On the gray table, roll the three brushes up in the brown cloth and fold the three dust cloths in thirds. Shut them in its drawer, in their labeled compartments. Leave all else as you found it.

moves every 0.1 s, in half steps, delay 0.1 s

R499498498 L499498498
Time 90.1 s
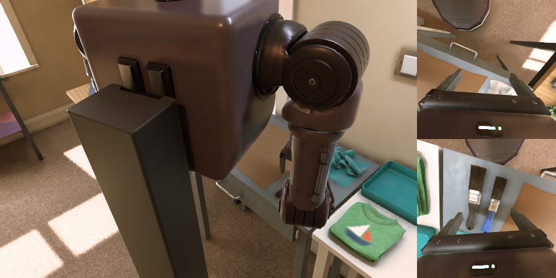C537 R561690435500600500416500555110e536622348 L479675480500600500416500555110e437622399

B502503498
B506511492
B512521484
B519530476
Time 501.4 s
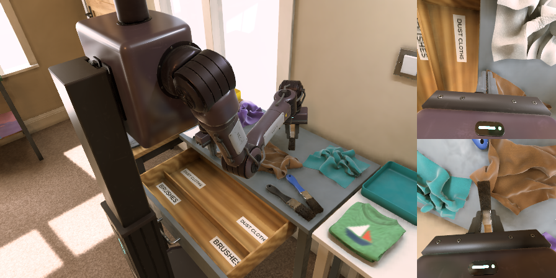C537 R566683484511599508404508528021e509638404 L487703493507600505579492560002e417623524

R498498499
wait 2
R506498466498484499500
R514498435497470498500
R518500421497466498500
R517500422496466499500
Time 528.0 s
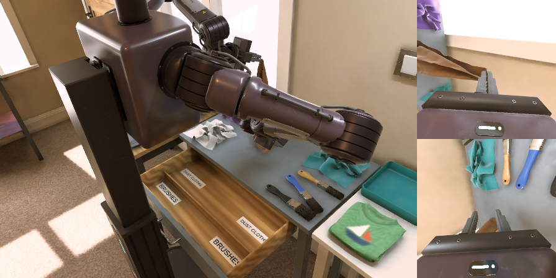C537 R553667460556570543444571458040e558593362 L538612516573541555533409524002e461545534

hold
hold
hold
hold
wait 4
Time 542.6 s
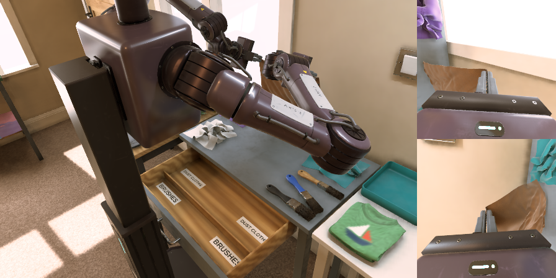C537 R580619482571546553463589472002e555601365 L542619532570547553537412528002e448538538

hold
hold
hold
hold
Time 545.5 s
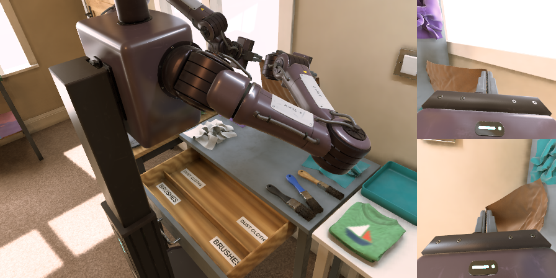C537 R580619482571546553463589472002e556601365 L542619532570547553537412529002e448538538

R495460519502500497500 L512528497498500503500e511538511
R497456523502500497500 L514534498498500503500
R497454523502500497500 L515532497498500503500
R493458520502500497500 L517528488498500503500
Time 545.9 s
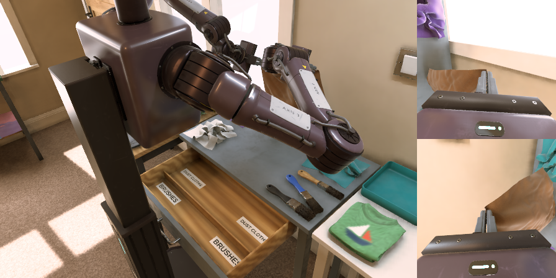C537 R579612486571545554464589473002e554607373 L545625532569550553539413530002e452544539

R488460519504500495500 L517522481498500503500
R488462519504500495500 L517520478498500503500
R489468517 L516516482498500503500
R501500506498500499500 L502500501
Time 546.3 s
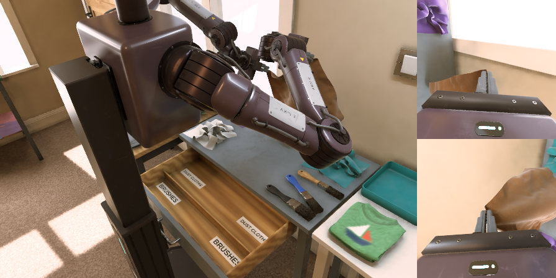C537 R578604490572542555466591475002e553609379 L549630529568552552541415531002e457547538

R512532491495500504500 L486480522
R516546482495500506500 L477470533
R512550484495500506500 L477468533e446496522
R513546490495500506500 L485476529e455506519
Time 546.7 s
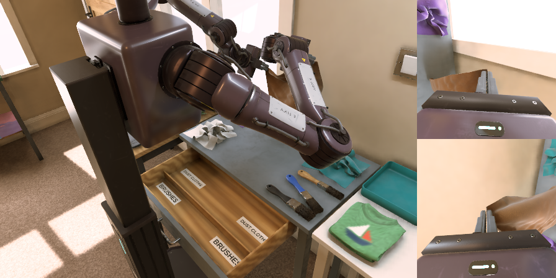C537 R580609490571545554464589473002e553609377 L547628532567553551542415532002e452546539

R514544495494498508500 L493486525e473500509
R514544498494500508500 L499488522
R512540497495500506500 L498488519
R505524496496500505500 L497490510
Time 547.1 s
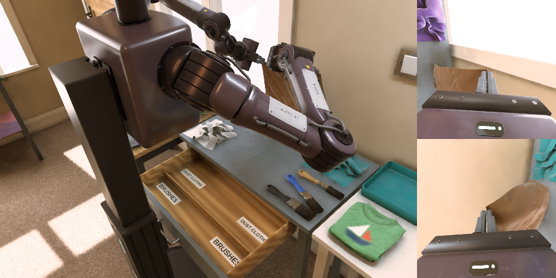C537 R583620488569551552459586469002e554608374 L546624538568553551542415532002e445546542

R500506497
L494498498
hold
hold
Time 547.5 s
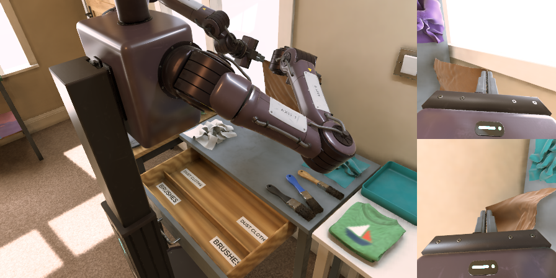C537 R584623488568553551458585468002e553608374 L545623540568553551542415532002e443545542

hold
hold
hold
L498498499
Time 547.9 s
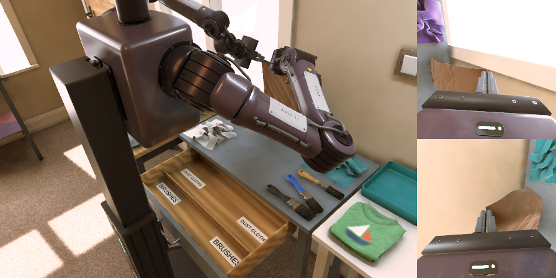C537 R584623488568553551458585468002e553608374 L545623540568553551542415532002e443545542

hold
hold
hold
hold
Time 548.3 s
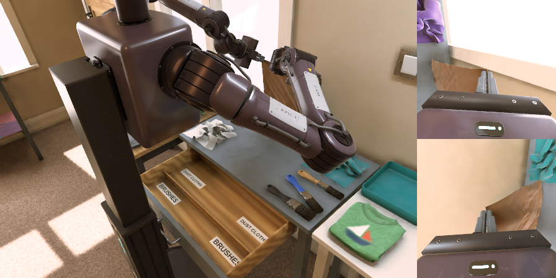C537 R584623488568553551458585468002e553608374 L545623540568553551542415532002e443545542

hold
hold
hold
hold
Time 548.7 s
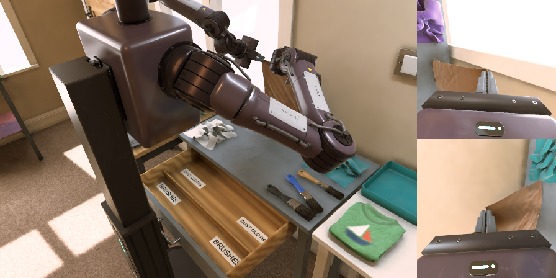C537 R584623488568553551458585468002e553608374 L545623540568553551542415532002e443545542

hold
hold
hold
hold
